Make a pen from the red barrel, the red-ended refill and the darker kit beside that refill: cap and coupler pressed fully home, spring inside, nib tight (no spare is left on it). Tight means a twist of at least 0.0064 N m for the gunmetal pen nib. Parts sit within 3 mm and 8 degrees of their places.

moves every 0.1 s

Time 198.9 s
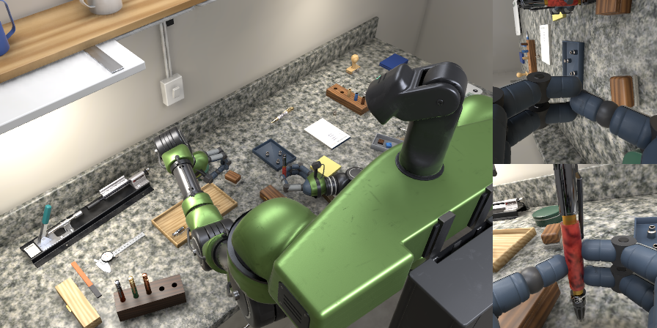C544 R527786533412506548548510587008t500487629i512512630m488512630e599766438 L483770525576549544456587478000t500505629i512496631m488495630e483736425

R500478500 L477501501507512523500
R498472505503499498500 L477501501507512523500
R494468512506498496500 L477502501507512522500
R487467521511496492500 L476502502507512522500
R479469527514494489500 L476502502506512523500
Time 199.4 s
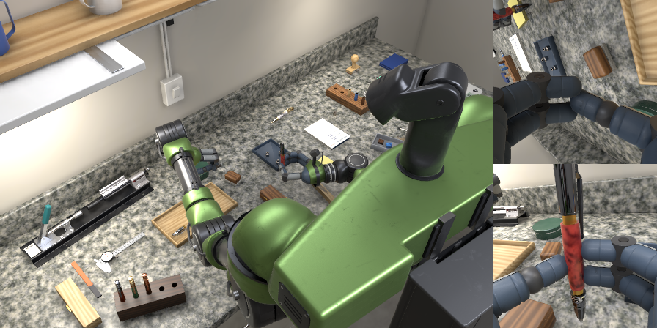C544 R525776538412508546546502589008t500487629i512512630m488512630e599766441 L473771526565566537430571495000t500505629i512496631m488495630e483734427

R467475527517493487500 L477502502506513523500
R457482523518492485500 L477502502506513523500
R448488516518491485500 L478503502506513523500
R442492511519491485500 L478502502506513523500
R440493509519491485500 L479501502505513523500
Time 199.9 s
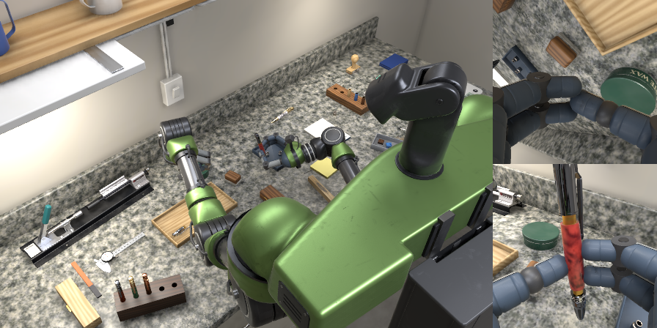C544 R507770546409515539534473590008t500487629i512512630m488512630e592761456 L464773528549581533413547514000t500505629i512496631m488495630e484734427

R440492509519491485500 L480500502505513522500
R441491510519491484500 L480500503505514522500
R442490510519491484500t500508496i500492495 L480499503505514522500
R442491509519491484500 L480498503504514523500
R442491507519492484500 L480496503504514523500
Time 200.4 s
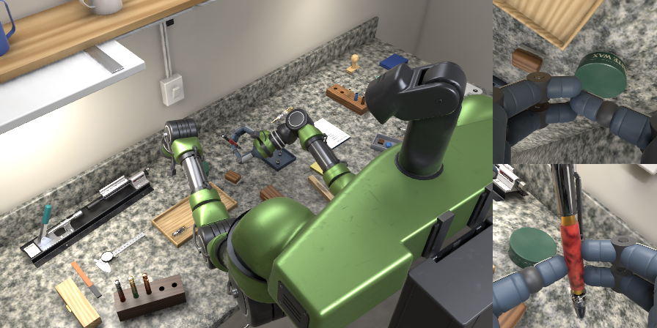C544 R484768551409525533514445583008t500487629i512512630m488512630e579752469 L456773529529590531407518533000t500505629i512496631m488495630e486736426

R443491505518492485500 L480493503504514523500
R447491504517493486500 L479491504504514522500
R457492503514494488500 L479489504504513522500
R469493502511495491500 L479487504504513523500
R482495501 L479485504504513523500
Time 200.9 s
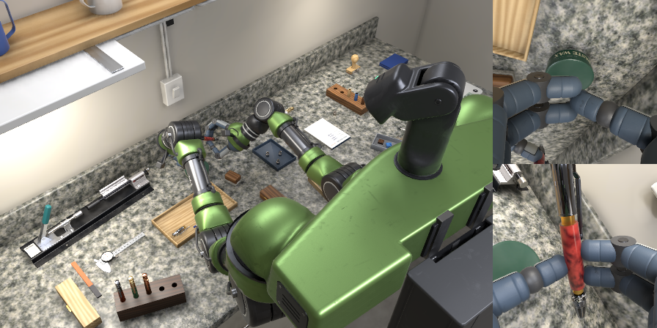C544 R466766553411534530497429571008t500487629i512512630m488512630e565741476 L447770532507594533414489550000t500505629i512496631m488495630e487738425

L479483504503513524500
L480481504503512523500
L481481504503511522500
L484484503502508518500
L487487501502506514500
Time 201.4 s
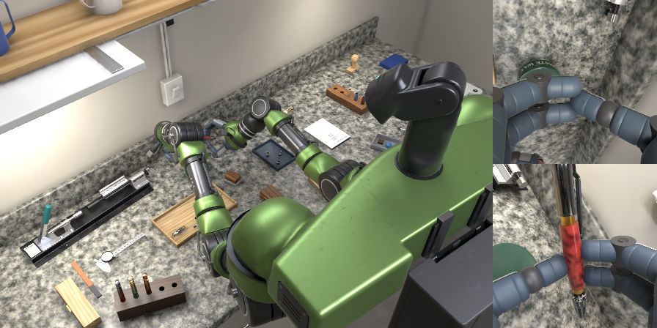C544 R465765553411535530496428569008t500487629i512512630m488512630e563739477 L439763534486592537429464561000t500505629i512496631m488495630e488740423

L492492500
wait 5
L501499499
R501499499
hold
L501499499
R501498499
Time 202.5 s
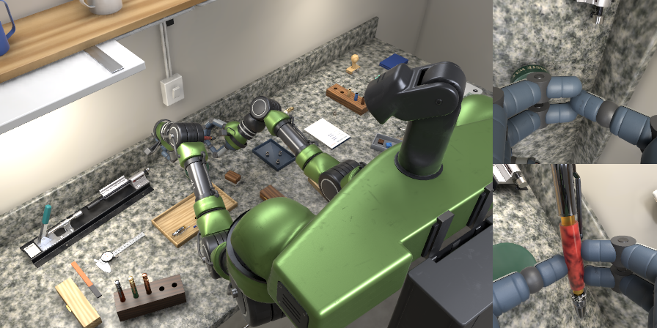C544 R465765553411535530496428570008t500487629i512512630m488512630e564739477 L437762534482591538432460562000t500505629i512496631m488495630e488740423

hold
hold
hold
hold
hold
Ri500493497
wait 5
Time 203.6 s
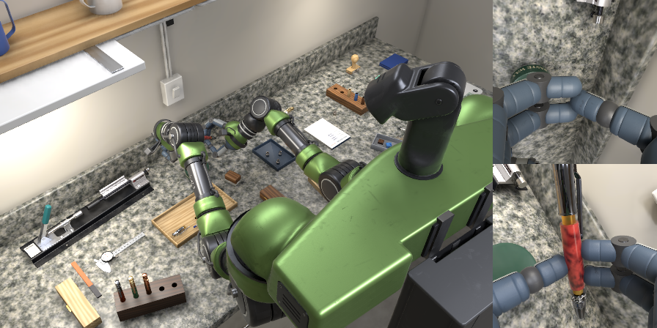C544 R465765553411535530496428570008t500487629i512512630m488512630e564739477 L437762534482591538432460562000t500505629i512496631m488495630e488740423

hold
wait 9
B500503504
B500512516
B500525533
B500538549
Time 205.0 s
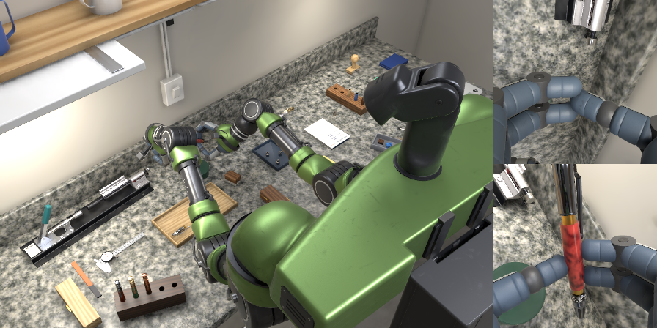C544 R455765547410534526493429570008t500487629i512512630m488512630e555739474 L428762526479591537430460559000t500505629i512496631m488495630e482740416

B499547561
B499551567
B499551568
B499547563
R507498502 B498540553
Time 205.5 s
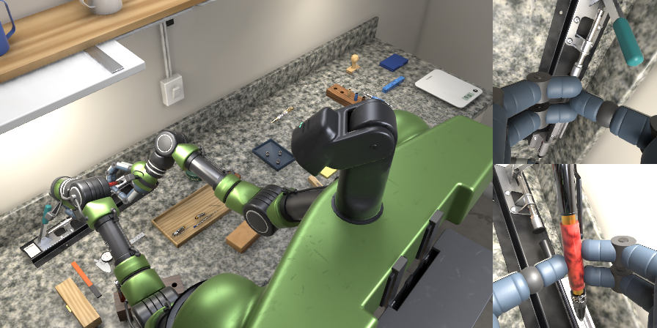C544 R395765497407535505476428565008t500487629i512512630m488512630e512739452 L373762471472591532418460541000t500505629i512496631m488495630e455741379

B499529538
B500516522
hold
L503500505
hold
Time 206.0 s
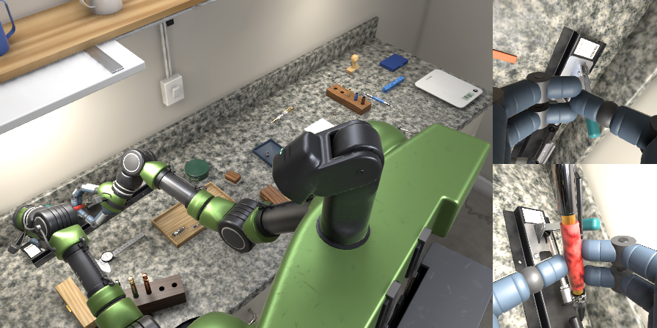C544 R381765480406535498472428564008t500487629i512512630m488512630e500739443 L361762453470591530415460534000t500505629i512496631m488495630e448740366

hold
hold
hold
hold
hold
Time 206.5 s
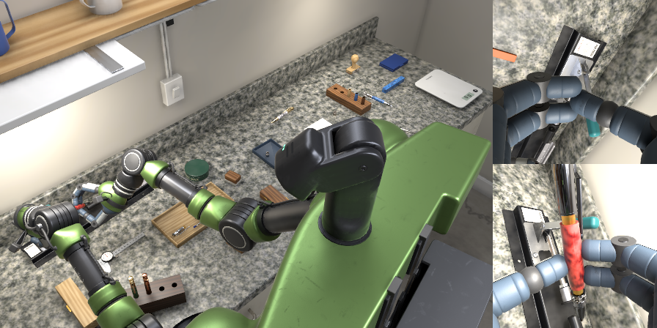C544 R380765480406535497471428563008t500487629i512512630m488512630e499739443 L361762452470591530415460534000t500505629i512496631m488495630e448740366

hold
hold
L501499499
hold
hold
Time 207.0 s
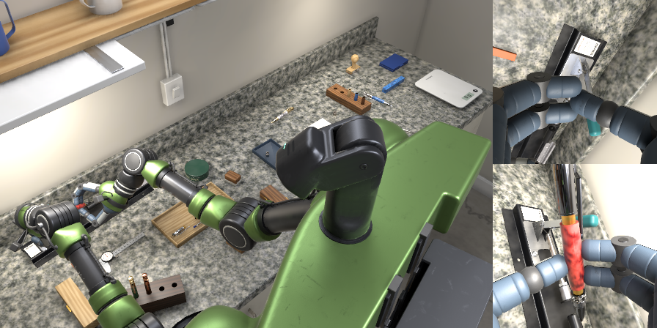C544 R381765480406535497472428564008t500487629i512512630m488512630e500739443 L362762453470591530415460534000t500505629i512496631m488495630e448740366

hold
Re498500501 L501498499e498500502
R501498499e497503502 Le497503502
Re497507502 Le497506503
Re497509502 Le496508504
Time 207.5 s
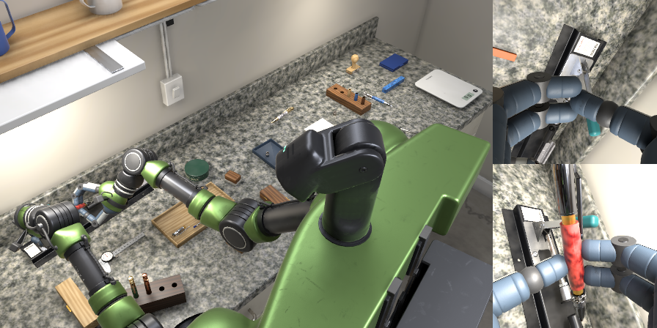C544 R381765480406535497472428564008t500487629i512512630m488512630e499741443 L361762453470590530415460534000t500505629i512496631m488495630e448742366

Re497511502 Le496510504
Re496514503 Le495512505
Re496516503 Le495514505
R501498499e495518503 Le494515506
Re495519504 Le494516506
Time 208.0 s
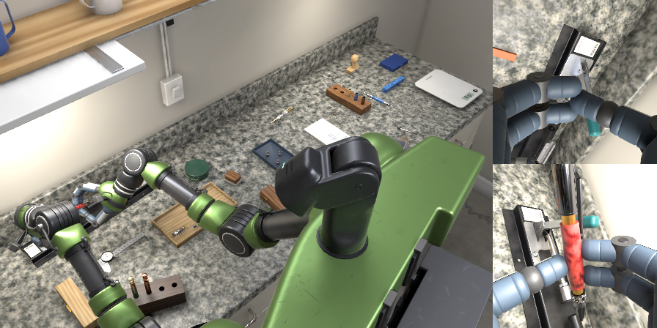C544 R381765480406535498472428564008t500487629i512512630m488512630e499747444 L361762453470590530415460534000t500505629i512496631m488495630e447747368

Re494520504 Le493517507
Re494521504 Le493517507
Re494520504 Le493517508
Re493520504 Le493516508
Re493519505 Le493516508
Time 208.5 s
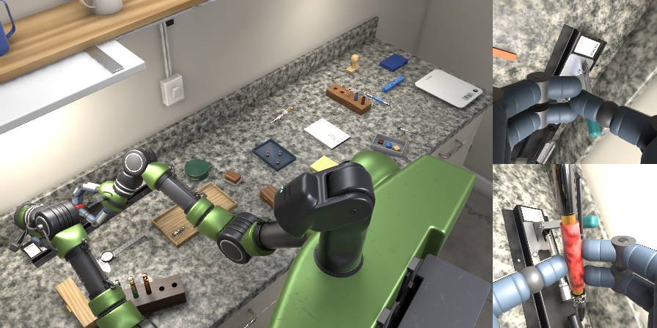C544 R381765480406535498472428564008t500487629i512512630m488512630e497756445 L361762453470590530415460534000t500505629i512496631m488495630e445754370

Re493519505 Le493516508
Re493519505 Le493516508
Re493518505 Le492515508
Rt500509495i500493496m500494497e492518505 Le493515508
Re492517505 Le492514508
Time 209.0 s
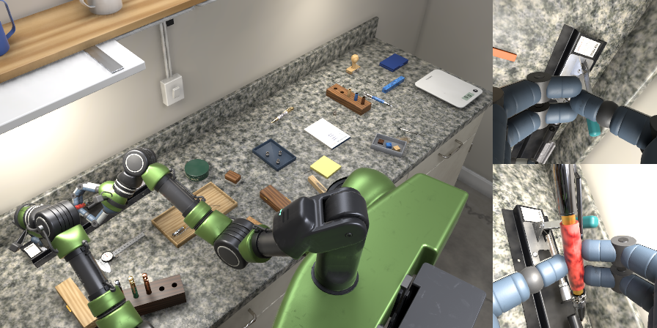C544 R381765480406535498472428564008t500487629i512512630m488512630e495764447 L361762453470591530415460534000t500505629i512496631m488495630e442761373

Re492517505 Le493514508
Re493515505 Le493513507
R501499499e493513505 L501499499e494511506
Re494510504 Le495508505
R501500499e495508503 Le496506504
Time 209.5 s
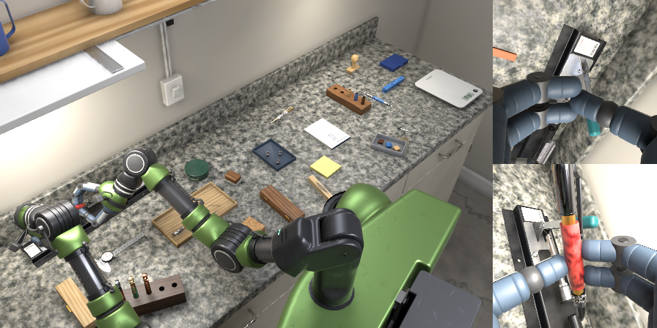C544 R381765480406535497471428564008t500487629i512512630m488512630e493770448 L361762453469590530415460534000t500505629i512496631m488495630e440766375

Re496505503 L501500499
hold
hold
hold
hold
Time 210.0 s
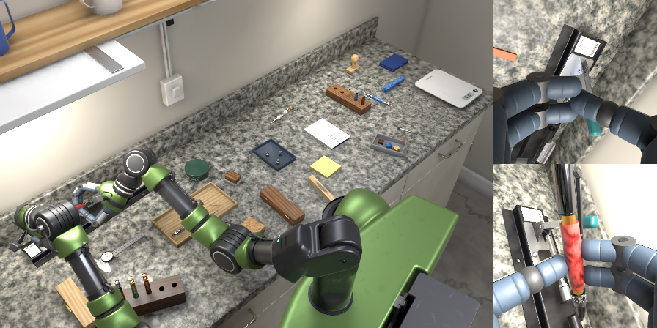C544 R381765480406535497472428564008t500487629i512512630m488512630e492772449 L361762453470591530415460534000t500505629i512496631m488495630e440768376

hold
hold
hold
hold
hold
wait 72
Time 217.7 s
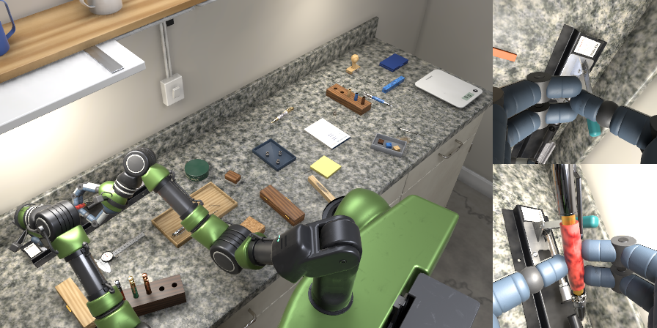C544 R381765480406535497472428564008t500487629i512512630m488512630e492772449 L361762453470591530415460534000t500505629i512496631m488495630e440768376

hold
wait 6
Rt500509494i500494497m500494498
hold
hold
hold
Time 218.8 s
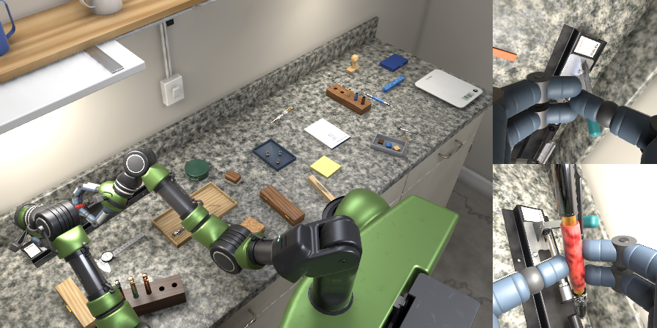C544 R381765480406535497472428564008t500488628i512512630m488513631e492772449 L361762453470591530415460534000t500505629i512496631m488495630e440768376

hold
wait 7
Rt500508496m500493496
hold
hold
hold
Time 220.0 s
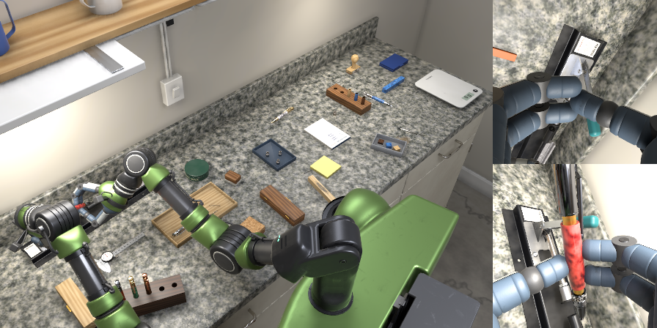C544 R381765480406535497472428564008t500488628i512512630m488512630e492772449 L361762453470591530415460534000t500505629i512496631m488495630e440768376

hold
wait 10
R498501501500499499500 L498504501
R494505505499498497500 L494511504
R487510510498495495500 L487523508
R482514515497494493500 L481534513
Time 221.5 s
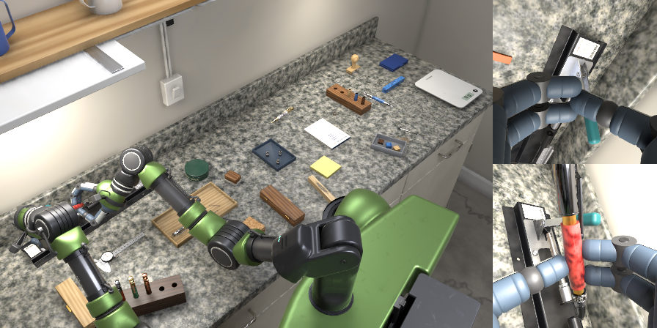C544 R378767482408538494467430564008t500488628i512512630m488512630e490769450 L359766455470591530415460534000t500505629i512496631m488495630e439768376

R480518517497493492500 L476542516
R481520517497493492500 L474546518500499500500
R486520513 L475545517
R491518508 L478543516
R496515503500499498500 L481539515
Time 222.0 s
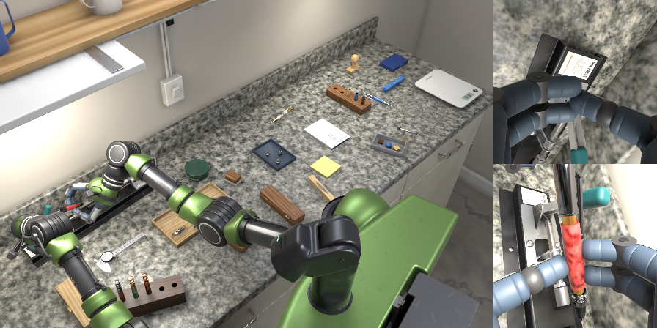C544 R372775488412545486458435563008t500488628i512512630m488512630e484752456 L349784462470591529415461534000t500505629i512496631m488495630e437764377

R499510501 L484536514
R500506500 L488531511
L491526508
R501500499500500500500 L495520504
Rt500507496m500492495 L498515501
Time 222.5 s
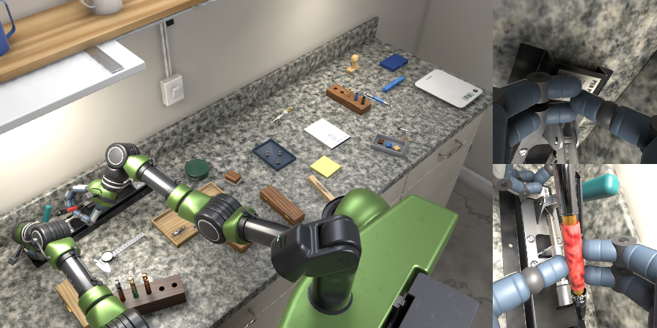C544 R371778488412545486457435563008t500488628i512512630m488512630e483750457 L345795466470591529415461534000t500505629i512496631m488496630e435758379

L500510499
L501509499
L500509499
L500509499
hold
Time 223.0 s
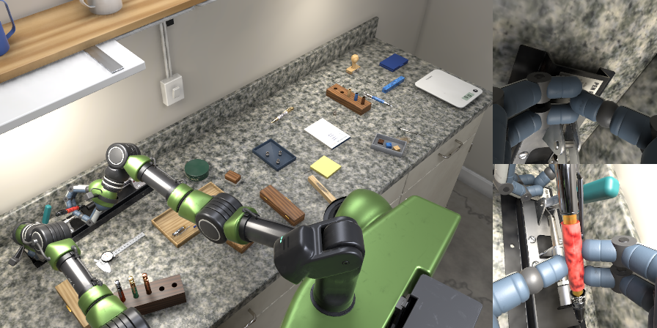C544 R372777488412545486457435563008t500487629i512512630m488512630e483749457 L345795466470591530415460534000t500505629i512496630m488497629e434757379

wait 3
R500500499
R499500499
Ri500493496m500493497
hold
hold
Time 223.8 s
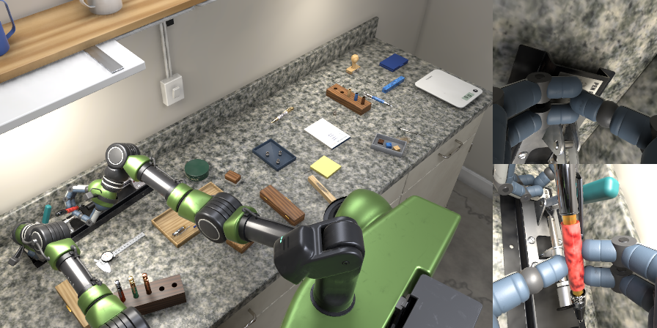C544 R371777488412545486457435563008t500487629i512512630m488512630e483749457 L345795466470591530415461534000t500505629i512496630m488497629e434757379

hold
hold
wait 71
Rt500507497m500492495
hold
hold
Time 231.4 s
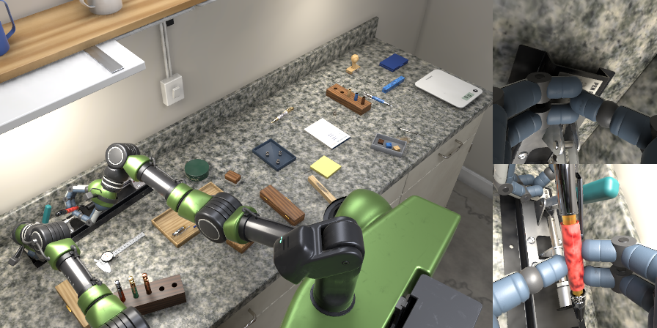C544 R371777488412545486457435563008t500487629i512512630m488512629e483749457 L345795466470591530415461534000t500505629i512496630m488497629e434757379

hold
Rt500508496m500494497
hold
hold
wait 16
Rt500509495m500495498
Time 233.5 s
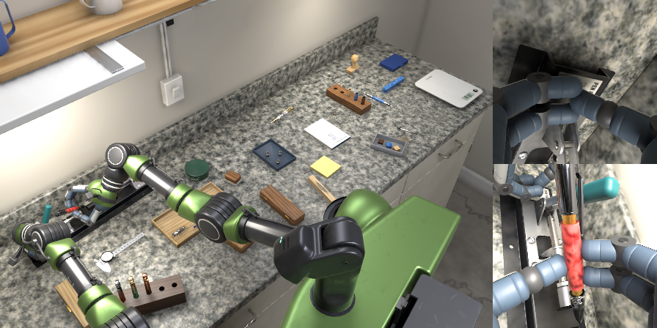C544 R371777488412545486457435563008t500487629i512512630m488511629e483749457 L345795466470591530415461534000t500505629i512496630m488497629e434757379

hold
hold
hold
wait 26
R501503499
R501506499501500500500
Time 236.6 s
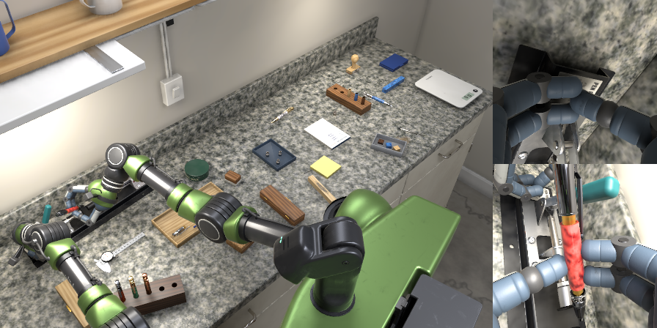C544 R371778488412545486457435563008t500487629i512512630m488512630e483749457 L345795466470591530415461534000t500505629i512496630m488497629e434757379

R502510499502501499500
R502511500503501499500t500509494i500494498
R503510501
R502508502
R502507503
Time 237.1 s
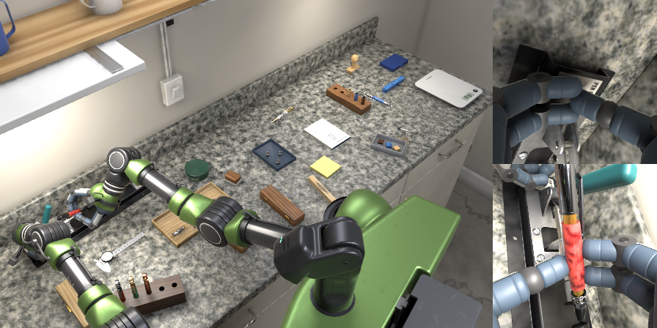C544 R372781488412546488457434562008t500488628i512513631m488512630e484752456 L345795466470591530415461534000t500505629i512496630m488497629e434757379

R502505503
hold
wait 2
Rt500508496i500493496
hold
hold
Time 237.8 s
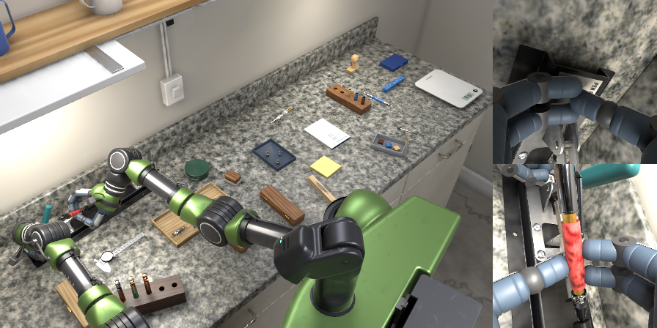C544 R372782489412546488457434561008t500488628i512512630m488513630e484752456 L345795466470591530415461534000t500505629i512496630m488497629e434757379

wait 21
Ri500492496
hold
hold
hold
hold
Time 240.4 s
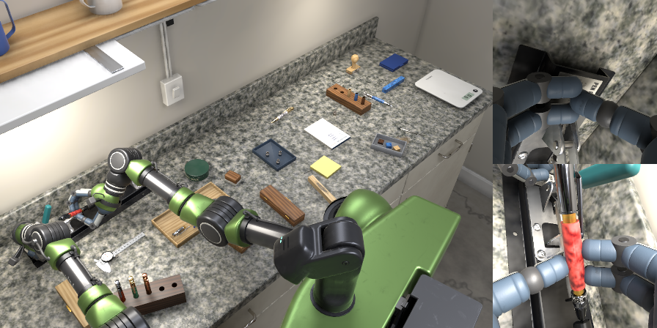C544 R372782489412546488457434562008t500487629i512512630m488512630e484752456 L345795466470591530415461534000t500505629i512496630m488497629e434757379

hold
hold
hold
hold
hold
hold
hold
hold
hold
hold
hold
hold
hold
hold
hold
hold
Ri500492495
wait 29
Rt500507497i500492495
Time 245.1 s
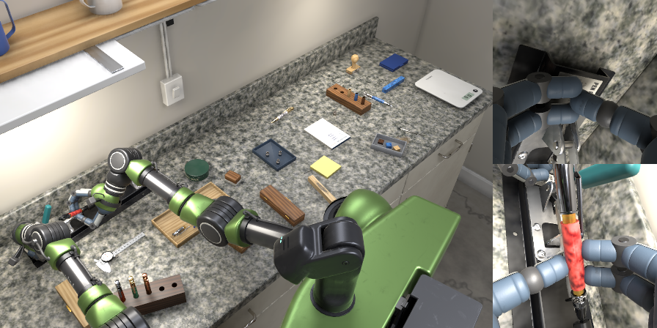C544 R372782489412546488457434562008t500487629i512512630m488512630e484752456 L345795466470591530415461534000t500505629i512496630m488497629e434757379

hold
hold
hold
hold
hold
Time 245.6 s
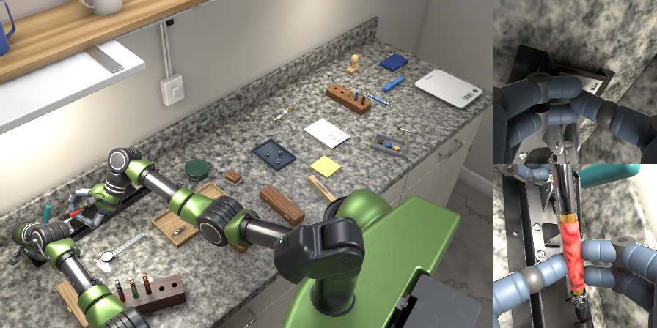C544 R372782489412546488457434562008t500487629i512512629m488512630e484752456 L345795466470591530415461534000t500505629i512496630m488497629e434757379

hold
hold
hold
Rt500508495i500493496m500494498
hold
hold
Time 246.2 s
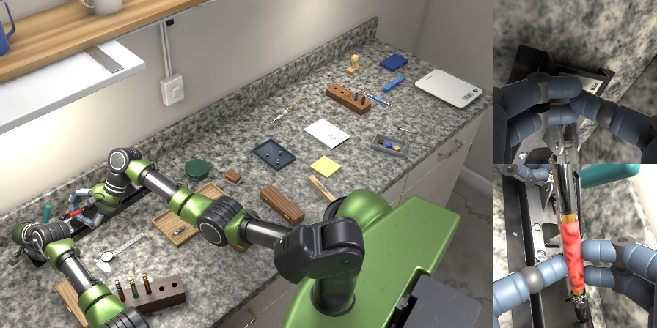C544 R372782489412546488457434562008t500487629i512512629m488512630e484752456 L345795466470591530415461534000t500505629i512496630m488497629e434757379

hold
hold
hold
hold
hold
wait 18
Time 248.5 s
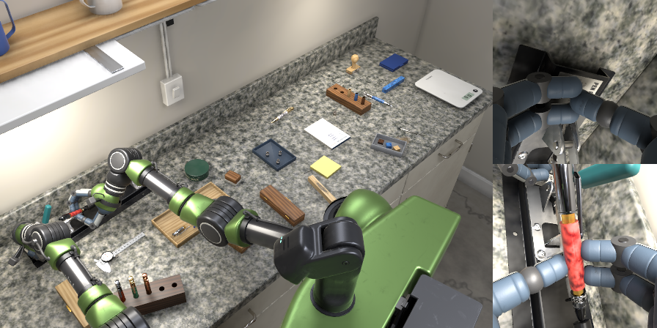C544 R372782489412546488457434562008t500487629i512512629m488512630e484752456 L345795466470591530415461534000t500505629i512496630m488497629e434757379

hold
hold
hold
hold
hold
hold
Rt500509495i500494497m500494497
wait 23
